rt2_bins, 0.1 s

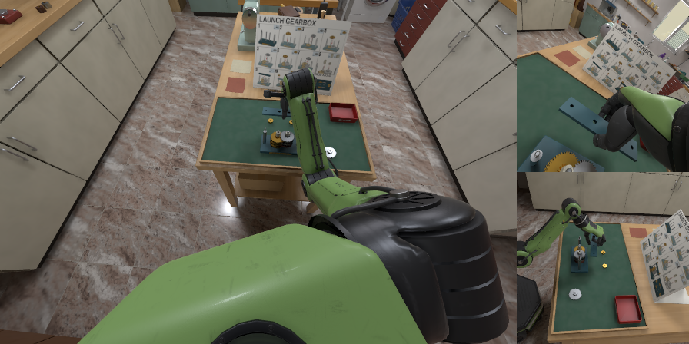R 576 -262 140, -1 0 -100, 92 -38 -1, 29, tips 15 26 124, 23 70 126, 6 69 125, -10 42 57. Base. Camera 110 -18 639, 43 -13 -89, -29 -96 0

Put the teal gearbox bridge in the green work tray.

0 143 123 119 128 128 128 219 128 128 128 128 128 128 128 128 128 128 129 127 128 128 128
